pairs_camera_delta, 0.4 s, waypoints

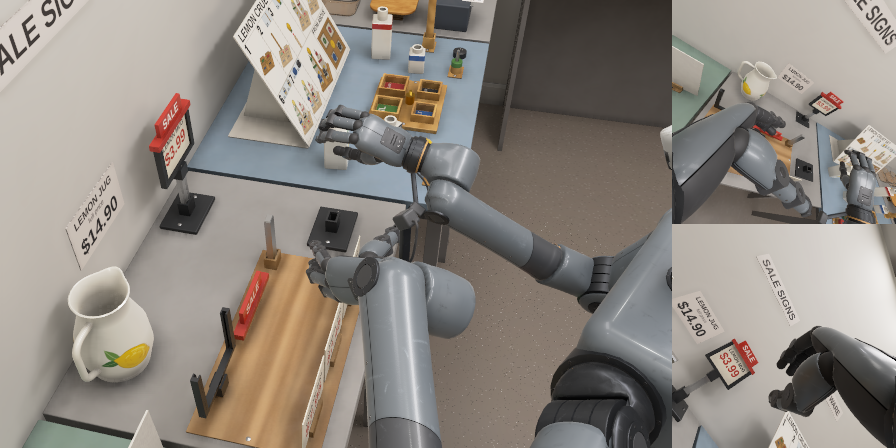R -6 -144 1328, -75 -7 66, -55 -49 -68, 32, tips 17 22 123, 26 71 125, 6 71 125, -15 71 121. L 29 26 1028, 12 -39 91, 92 -29 -25, 96, tips 17 13 122, 29 -106 123, 6 -107 125, -18 -107 121. Camera 1059, -1 -71 -70

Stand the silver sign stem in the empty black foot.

R: position x=-40 y=+29 z=+14 rotation rx=-34.9 ry=+0.2 rz=-14.9 grip=+1 thumb thumb_x=+0 thumb_y=+0 thumb_z=+0 index index_x=+0 index_y=+0 index_z=+0 middle middle_x=+0 middle_y=+1 middle_z=+0 ring ring_x=+0 ring_y=+0 ring_z=+0 | L: position x=+0 y=+0 z=+0 rotation rx=+0.0 ry=-0.1 rz=-0.1
